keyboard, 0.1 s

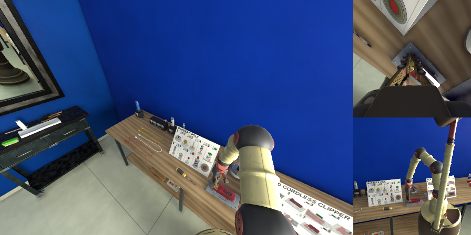R 302 947 458, 0 100 0, 97 0 23, 7. Base. Camera 1013, 0 59 81, 100 0 0

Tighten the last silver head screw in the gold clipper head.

> d1 e6 x7
